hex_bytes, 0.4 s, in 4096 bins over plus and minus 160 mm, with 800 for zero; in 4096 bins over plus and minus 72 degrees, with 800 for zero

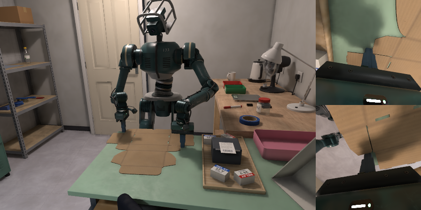R -226 540 1183, 0 100 -2, -16 -2 -99, 0. L 111 540 977, 0 100 -1, -99 0 16, 0. Base. Camera 1393, -1 31 95, 100 3 0

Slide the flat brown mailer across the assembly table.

7E75917F57F480484DFFF6678957EC80680184CFFF800800800
